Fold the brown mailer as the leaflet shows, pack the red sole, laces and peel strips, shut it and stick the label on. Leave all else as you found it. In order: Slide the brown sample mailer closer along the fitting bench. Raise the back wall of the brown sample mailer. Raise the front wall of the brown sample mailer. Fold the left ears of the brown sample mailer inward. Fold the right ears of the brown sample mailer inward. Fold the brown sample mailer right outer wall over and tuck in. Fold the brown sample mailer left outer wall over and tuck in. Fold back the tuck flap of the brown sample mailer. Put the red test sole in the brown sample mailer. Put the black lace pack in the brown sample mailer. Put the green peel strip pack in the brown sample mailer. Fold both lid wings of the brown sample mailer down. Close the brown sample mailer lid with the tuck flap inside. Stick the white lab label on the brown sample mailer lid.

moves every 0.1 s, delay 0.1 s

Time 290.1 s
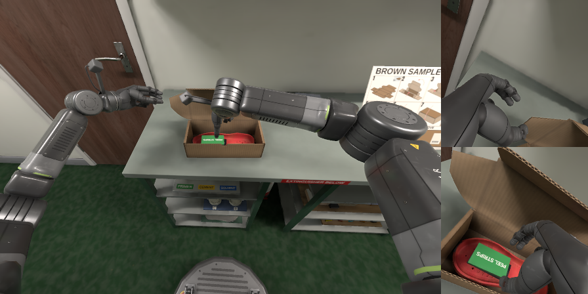C550 R504599358480598504508498600055t515511624i524581625m507582625r490540563l479539558e586559304 L443586383589538523531485406040t515481625i524426625m506425625r490460566l478461559e388592277 E503545

R557492485500505519500r500500502
R557493488501505518500r500500502
R558492490501506519500r500500502
R559492493500506519500
R559491496500505519500e547502447
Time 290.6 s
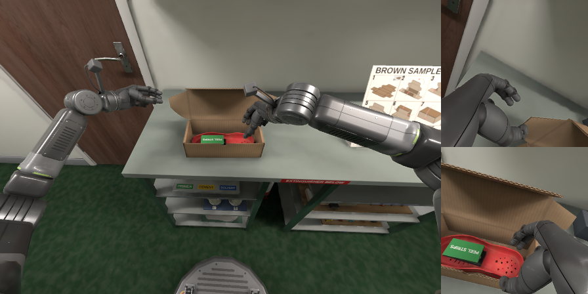C550 R527595353454589508516500599055t515511624i524581625m507582625r490540566l479539559e616564283 L443586383589538523531485406040t515481625i524426625m506425625r490460566l478461559e388592277 E503545

R558491500501505519500
R557491505501505519500
R555490511501505519500
R552490520501505519500
R546490528501506518500
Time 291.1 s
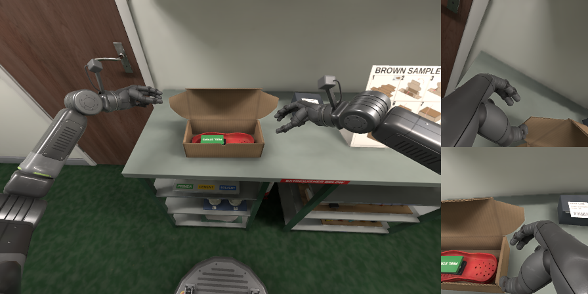C550 R553590356429570513524506597055t515511624i524581625m507582625r490540566l479539559e630564262 L443586384589538523531485406040t515481625i524426625m506425625r490460566l478461559e388592277 E503545

R534491538501506518500
R521492546501506519500
R505495550501505519500
R496497549501505518500e476515534
R493499532500503512500e482509524
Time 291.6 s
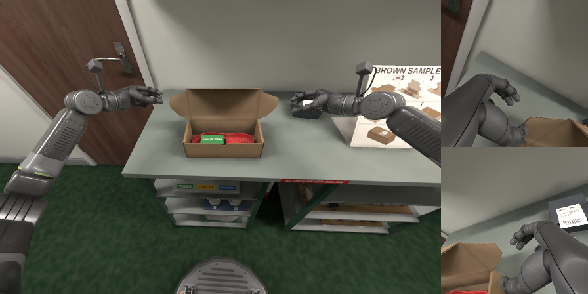C550 R565586377413544521529513595055t515511624i524581625m507582625r490540566l479539559e623570271 L443586384589538523531485406040t515481625i524426625m506425625r490460566l478461559e388592277 E503545

R496498513500502505500e492503510
hold
hold
hold
R491501499t500505500i500495500m500495500 L508501500t500494500i500505500m500505500
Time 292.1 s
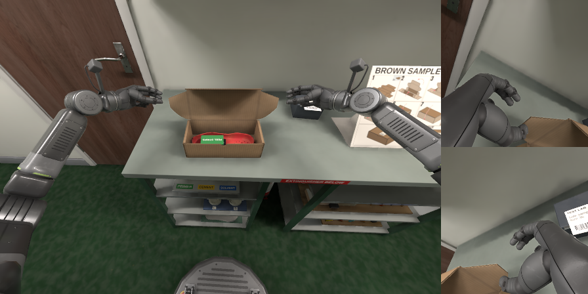C550 R563586383410538523530515594055t515511624i524581625m507582625r490540566l479539559e622571274 L443586383589538523531485406040t515481625i524426625m506425625r490460566l478461559e388592277 E503545

R482503499 L517503500
R475503498t500505500i500495500m500495500 L523504499i500505500m500505500
R476503499t500504500i500495500m500495500 L523503499t500495500i500505500m500505500
R476503498t500504500i500495500m500495500 L523503498t500496500i500505500m500505500
R478503498i500495500m500495500 L521503499t500496500i500505500m500505500
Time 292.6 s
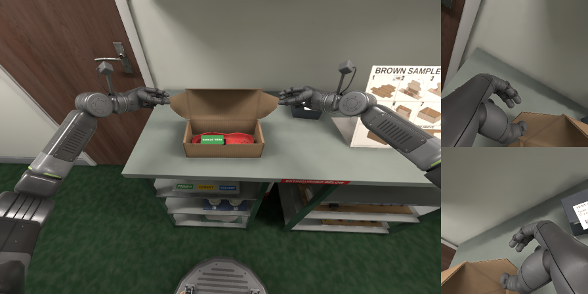C550 R554588383410538523530515594042t515517624i524575625m507575625r490540566l479539559e620571276 L451588384589538523531485406026t515474625i524433625m506432625r490460566l478461559e391594279 E503545

R485502498t500504500i500495500m500495500 L515502499t500495500i500505500m500505500
R493500499t500504500i500495500m500495500 Lt500495500i500505500m500505500
Rt500504500i500495500m500495500 Lt500495500i500505500m500505500
Rt500504500i500495500m500495500 Lt500495500i500505500m500505500
Rt500504500i500495500m500495500 Lt500495500i500505500m500505500
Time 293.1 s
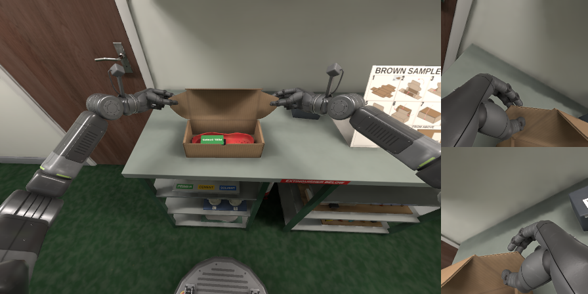C550 R549589383410538523531515594028t515523624i524566625m506566625r490540566l479539559e619572278 L456589384589538523531485406011t515466625i524441625m506441625r490460566l478461559e393595280 E503545

Rt500504500i500495500m500495500 Lt500495500i500505500m500505500
Rt500504500i500495500m500495500 Lt500495500i500506500m500505500
Rt500504500i500495500m500495500 Lt500495500i500506500m500505500
Rt500504500i500495500m500495500 Lt500497499i499502499m500502499
Rt500505500i500495500m500495500 Lt501490496i498504498m499504497r500500498l501500499
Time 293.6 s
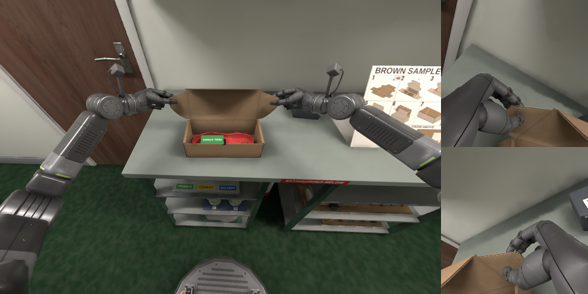C550 R549589383410538523530516594016t515528624i524559625m506559625r490540566l479539559e619572278 L456589384589538523531485406001t515462625i525447626m506446626r490460566l478461559e393595280 E503545

Rt500505500i500494500m500494500 Lt501483492i498506496m499507495r500500497l501500497
Rt500505500i500494500m500494500 L500499498t502481492i498507496m499508495
R499498496500505498500t500505500i500495500m500497500 L500498495500495502500i498508497m500509496r500500497
R498498492499509496500t500505500m500500499 L501498492499490503500t502483494r500500497l501499497
R497496488499512496500t500505500 L502497489499487504500
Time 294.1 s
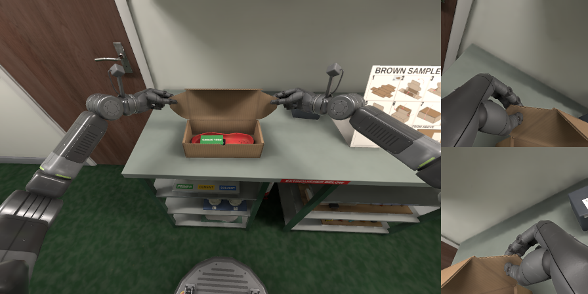C550 R549589383412539526534515593002t515535624i524552626m507553626r490540566l479539559e620570276 L456589383588540527535485407000t515460624i523447625m506446625r490460562l479461556e392596279 E503545

R497497488499513496500t500501500i499498499m500498499 L502497489499487504500r500500497
R497496490500513496500t500506498i498494498m499493498r500500499 L503497490499487504500m498510495r500499497l500500498
R496497491500513496500t501513495i497491497m499489496r500500497l501500498 L504497491499487504500
R495497491499513497500t502518493i497490496m499489495e497505502 L505497490499487504500
R494497490499513497500t503518493r500500497l501501497e496504504 L506497490499487504500m500511494r499499498l500499498
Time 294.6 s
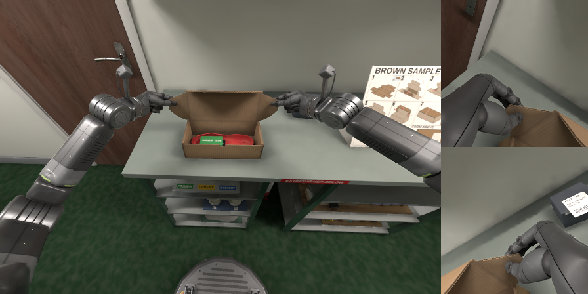C550 R549588378423546545556513582000t514537624i523550626m507552626r490540564l479539558e621572275 L456588379576546546557487419000t514460624i523448625m505445626r490459558l479460553e394599278 E503545

R493496490499513496500t503519493i498490496m499490495r500500497 L507497489499487504500
R492496489499513496500i498491496l501500497 L508498489499488504500
R491496489498513496500r500500497l500500498 L509497488498488504500t503485494r500499499l500499499
R489497488498513496500 L511498488498488504500
R487497488498512496500r500501497l500500498 L513498487497488504500
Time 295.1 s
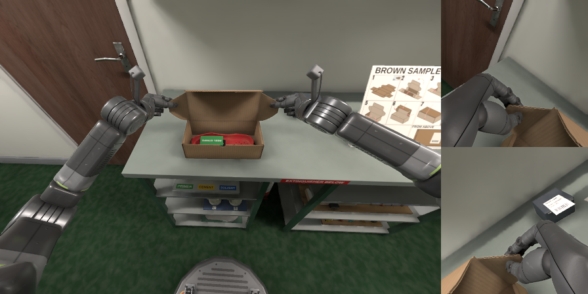C550 R547587374438552559573511567000t515538624i524550625m508552626r490540560l479540554e617573279 L458588374561552560574489433000t515459624i523447625m507445625r490458556l478459551e400602281 E503545

R484498487497512496500 L515498487497488504500
R481499486496512495500t503517493i497490496m498490495r500501497l500501498 L519498486496488505500e525500519
R476500485496511495500 L523499485496489505500e528498521
R470502485496508496500e472500525 L530502485496493504500
R465504487497504497500t502518493m499493496r499501499l500501499e471501523 L534504487497496503500t501483493i498509496m499507496r500499500
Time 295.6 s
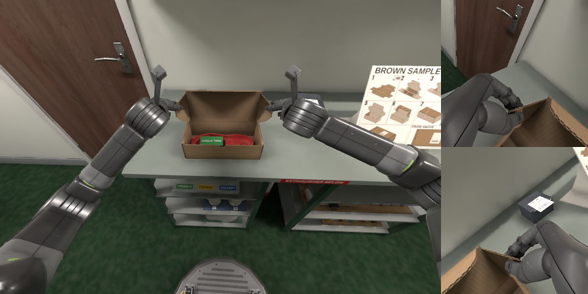C550 R540587369453558567585508552000t516537624i524551626m507550625r490541557l479540552e607574288 L465587369546558567585492449000t516460624i523446626m507448624r490458556l478458551e412603289 E503545

R473504492498501498500 L527504491
R482504496 Lt498484493m498510495
Rt496519493m498489495r500501499 L511505499t496485495m498513494
hold
hold
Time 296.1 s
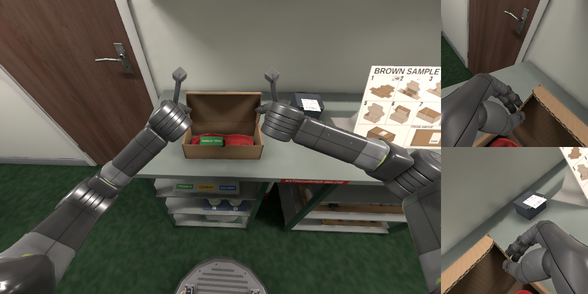C549 R535587367459560569588506547003t519537624i524555627m507553626r490542556l478541551e602575293 L470588367540560569589494454004t519460624i524440627m506443626r490457556l478458551e417603292 E503545

hold
hold
R489505492499496501500t495519493m499491495 L505507493499505500500t495485494
R487507484500497501500 L503510487500506500500
R488510480 L502514483
R489514481500496501500 L502517483500505499500
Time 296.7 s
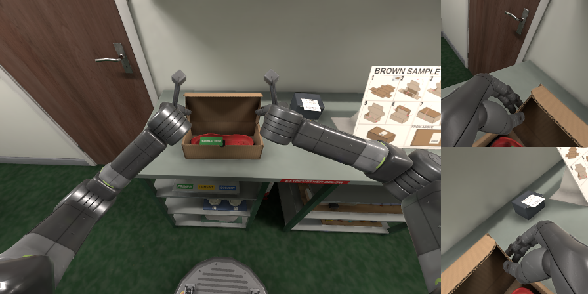C549 R534589363460559570589506546003t517536625i525556627m506553626r490543556l478541551e602577292 L470589364541559570588495453002t517459624i524440627m507444626r490457556l478458551e414605289 E503545

R492517483500496500500 L503519484500505499500
R494519484500496500500e506508493 L503521485500504500500
R496521486500496500500 L502522486500504500500
R497522487500496500500 L501523488500504500500
R497523489500496500500 L501524490e488507483
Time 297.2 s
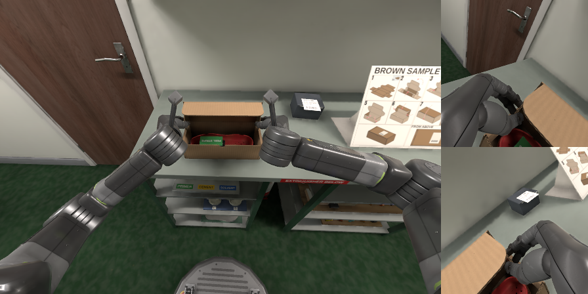C549 R534595356459556572589505546003t514536625i525557627m506552626r490543556l478541551e604581288 L469596357542556571587496451003t515461624i524441627m507445626r490457556l478458551e410610281 E503545

R498522492 L500523492500503500500e489505485
R498517495499497500500t501519493i495483494m500493497 L501516495
L502510497t500484494i497515494m499509495
hold
Ri497483494 Li497513495
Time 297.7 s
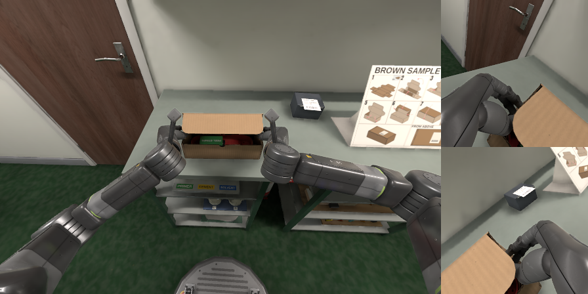C550 R535601353459555573588504547003t514536625i523555627m507552626r490543556l478541551e606584286 L468602355543555572587497451002t514461624i524443626m506446625r490457556l478458551e407611277 E503545

hold
hold
R496501500499500500500t500518494i495485495m499495498 Lt500491497i499507498m500504498
R496501499499502500500t500517494i495486495m499497498 L502503499t500499500i501500500m501500500
R495501499499504500500t500516495 L501502499t500501500i500499500m500499500
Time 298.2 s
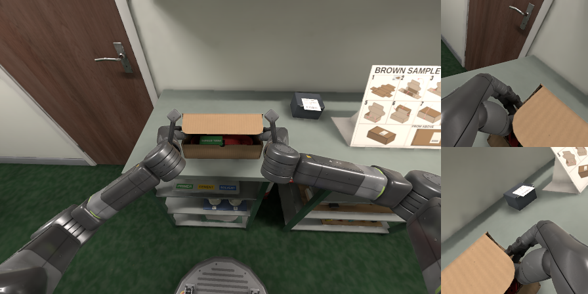C550 R535602353460555573589504546002t515535625i525554627m507551625r490543556l478541551e605584286 L468602355543555572587497451003t515462624i524443626m506446625r490457556l478458551e407611277 E503545

R497501499498504500500t500515495i497487495m500497499e489507504 Lt500501500i500499500m500498500
R497501499498505499500m500498499 L500501500t499502500i499499500m500497500
R498501499499505499500t501514496e488512502 L499500500t499503499i500499499m500497500
R498502499499505499500 Lt499509499i500492499m500491500r500502503l500501503
R498502499499505500500m500499500e489512501 L500499497t500513500i500486499m500487501r500503504
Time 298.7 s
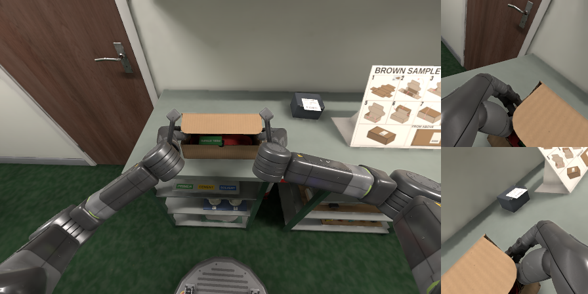C550 R535601353467555577593504537000t514536625i525552626m506550625r490543556l478541551e600588288 L468603354544556570586496449010t515465624i525439626m506443625r490457556l478458551e406611276 E503545

L500499486t501517500i499483497m500483500r500502506l501502506
L498498475t501518500i498480497m500482500l500501504
R499502499 L486495477t500518500i499484500m500481500r500500503l500500502
Rt502514496 L473492487500501500500t500514500i500488501m500485500r500500502l500500502e472489486
L466489500497506504500t500509500i501495501r500500502e462477489
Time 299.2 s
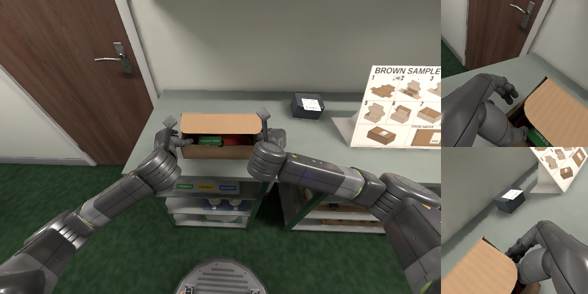C550 R535602353470555578594505533000t514535625i524550626m507550625r490543556l478541551e598590288 L465602347544556570586496449060t515490624i523413624m507417625r490460563l478460556e400611272 E503545

L466486506494511507500i500499501r500500502e459468492
L468482510493514509500r500500502l501500502e461462494
L471479510492515510500
L478474510492515510500
L485468509493516510500
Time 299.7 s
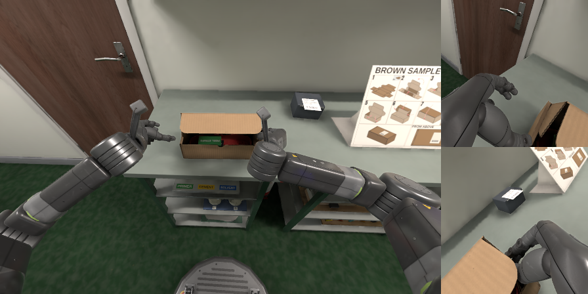C550 R535601353470555578594505533000t514536625i524550626m507550625r490543556l478541551e598590288 L450595350548569554575500433071t515496624i523410626m507411625r490460566l479461559e384594269 E503545

L494466508493515510500
L500464508493515510500
Rt502514495m500501500 L508464507492515510500
L514466506492516510500
L521470505492516510500
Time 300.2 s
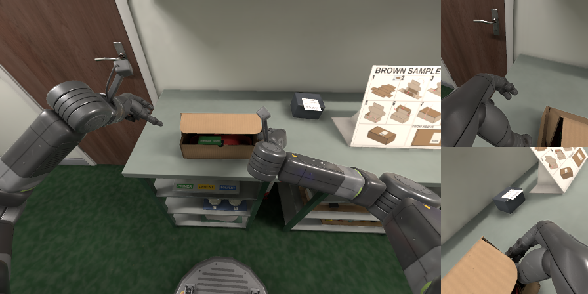C550 R535601353470555578594505533000t515536625i524551626m507550625r490543556l478541551e598590288 L448579353547582532555501417071t515496624i523410626m507411625r490460566l479460559e385582281 E503545

Ri497492497m499495498 L526474505493516510500
L530480504493515510500
L533484503493515510500
L535488503493515510500
L537492503493515510500e527475526
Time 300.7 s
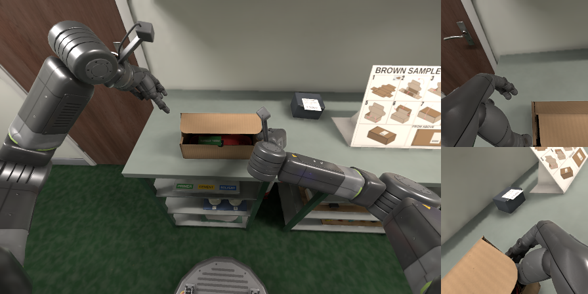C550 R535601353470555578594505533000t515536625i523551626m506549625r490543556l478541551e598590288 L461569355538592510531497405071t515496624i523410626m507411625r490460566l479460559e398573297 E503545

L537495502493515510500e524471522
L536498502493515510500e523470519
L536502502493515510500e525474517
L536507503493515510500e529481516
L534511504493515510500
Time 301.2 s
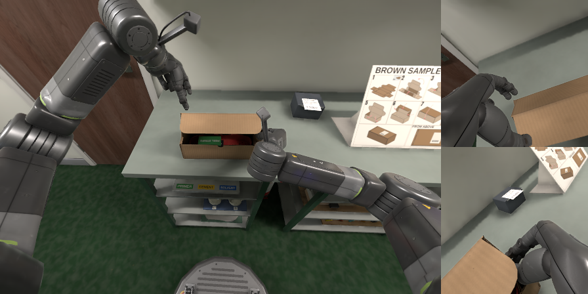C550 R535602353470555578594505533000t515536625i523551626m506549625r490543556l478541551e598590288 L480570356519597488505487401071t515496624i523410626m507411625r490460566l479460559e411560307 E503545

L532515504493515509500
L532518503493515509500
L529517503493514509500
L520511501496510506500
hold
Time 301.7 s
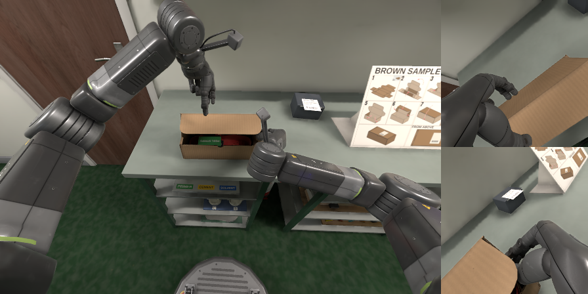C550 R535602353470555578594505533000t515535625i523550626m506549625r490543556l478541551e598590288 L493577357501597475486475404071t515496624i523410626m507411625r490460566l479460559e426558312 E503545

L500500499500500500500
Rm500498498
hold
hold
L495506500
R499501499500499499500t502513496i499493497m500499500 L490514500
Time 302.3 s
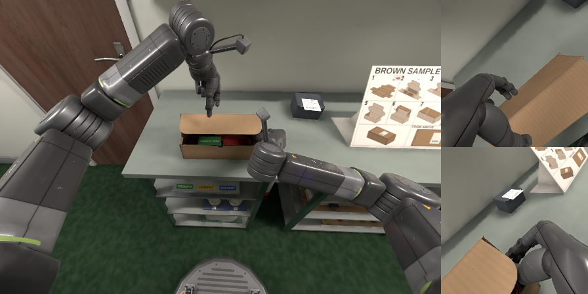C550 R535602353470555578594505533000t515535625i523550626m506549624r490543556l478541551e598590288 L493578357500597474485474404071t515496624i523410626m507411625r490460566l479460559e426558312 E503545

R500502500505495500500e507509490 L486519500
R501503500511491501500t502512496e515516479 L487518500
R502503499514488501500e519519472 L491514500
R501502499515487501500t500512496e519517469 L497509499501500500500
R501502500516487501500m500501500e518515469 L500506499502500500500
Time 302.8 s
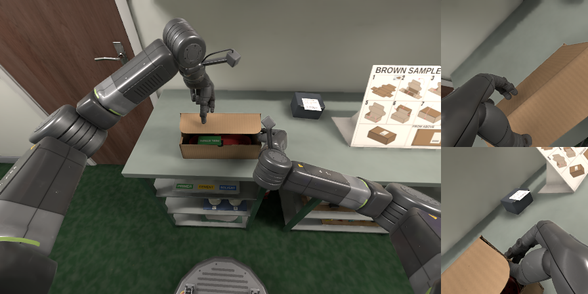C550 R535602353459542581589500545000t517534625i524550626m506548624r490543556l478541551e604596279 L488586358500597474485475404071t515496624i523410626m507411625r490460566l479460559e421563310 E503545

R501502500516488502500i498494498e517513470 L500505499503500500500
R501501499510492501500
Rt497513496i498495498m500498499 L499502499
Lt500499500
hold
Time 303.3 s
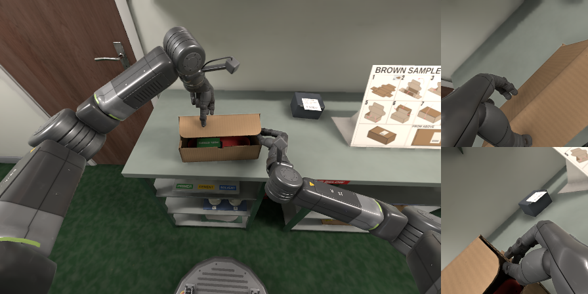C550 R534602353450530581584495554001t518534625i524551626m506549624r490543556l478541551e608599271 L488588358500597477485477404071t515497624i523410626m507411625r490460566l479460559e420565310 E503545

hold
Lt499498500
Li500501499m500503500
Rt495513496m500499500 L498499497499498500500t499499500i500507499m500508500
R500500499501499500500 L497499495499496500500i500511500m500512500
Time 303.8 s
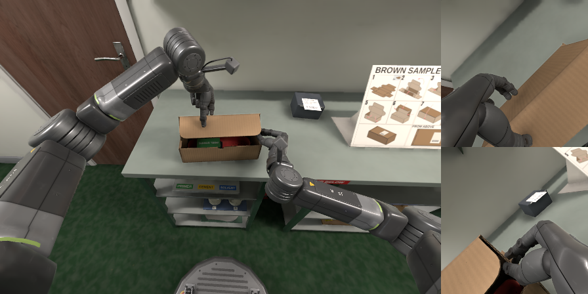C550 R535602353450530581584495554001t518534625i524550626m506549624r490543556l478541551e608599271 L488588358500597476486476404068t516497624i523412625m507414625r490460566l479460559e420565310 E503545

L496499494498495500500t500495500i500501500m500501500
L495499494499496500500t500491501i500499501m500498500r500500499l500500499
Rt495513496i499496498 L497501496503497500500t500488500i500501500m500500499r500500498l500500498
L499503497508499500500t500490500m500503500
L499504498510500501500r500500498
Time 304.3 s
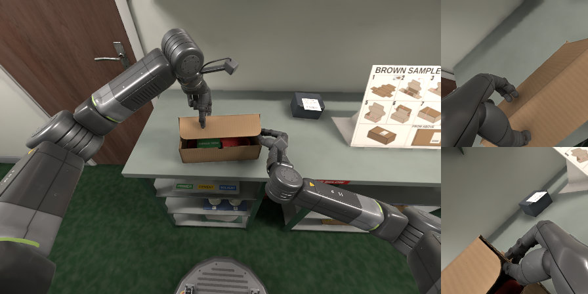C550 R535602353450529581584494554001t517534625i523550626m506549624r490543556l478541551e608599271 L487588356502598479492479403056t515489625i523418626m507419625r490460564l479460558e418566309 E503545

L499503499511500501500t500492500i500503500m500503500l500500499
L500503499511500501500t500492500i500503500m500503500
L500503500511500500500i500503500m500503500
L500503500510500500500t500493499e491502496
R499499499 L500503500510500500500
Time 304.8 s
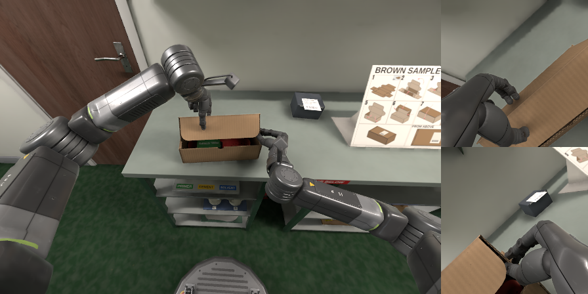C550 R535602354450529581584494554001t517534625i523550626m506549624r490543556l478541551e608599271 L487590357500600496492496400047t515484625i523422625m506423625r490460563l479460557e415568308 E503545

L500502500507500501500
Lt500501500r500500502l500500502
L500501500501500500500t500501500
Lr500500502
Lr500500502
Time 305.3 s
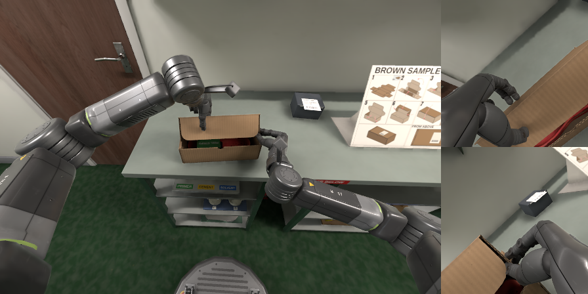C550 R535602354450529581584494554001t517534625i523550626m506549625r490543556l478541551e608600271 L487591357500600502492502400048t515486624i523422625m506423625r490460565l478460559e413568307 E503545

Lt500498501l501500501
Lt500497501
R500499499t497506498i500498499e500502497
R501499499t500501500i500501500m500499500e500505495 Lt500496500
Rt500499500m500501500e500506493
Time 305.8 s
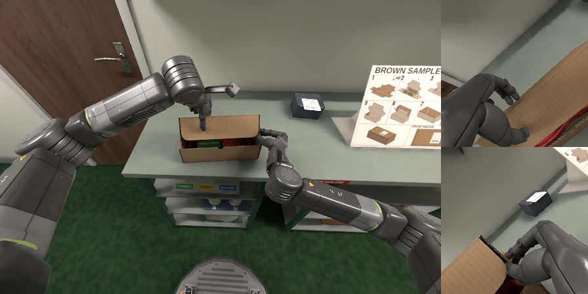C550 R535602354450529581584494554002t517533625i524550626m506549624r490543556l478541551e608600271 L487591357500600502492502400048t515486625i523422625m506423625r490460566l479461560e413568307 E503545

R502499499t500499500i500503501m500503500e500506493 Lt500496499
R502499493t499499500i501506502m500504500e502505491 Lt500495499
R503501481t499498499i500506501m500504500 L499500500
R510500473t498495499i500511500m500510501r500499504l500500502
R522499471t498496499i500509500l500499503
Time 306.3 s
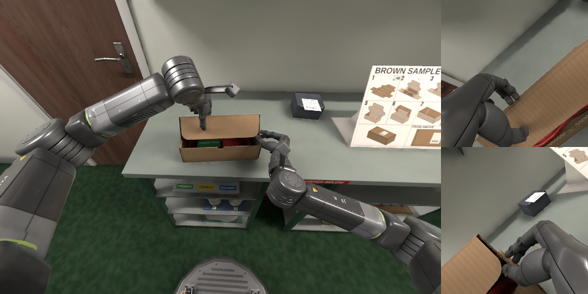C550 R537603348449529581584494555011t517529625i523555627m506554625r490542556l478541551e610603265 L487591357500600502492502400046t515484624i523422625m506423625r490460566l479461560e413568307 E503545

R533495477t498499500i500505499m500507501r500498507l501498506
R541492484t499503500i500503499m500503500 Lt500497500
R534492491t500505500i500500499r500500504l500500503e527480472
R519494495r500500502l500500502e514490483 Li501501500
Rt500503500r500500502l500500502
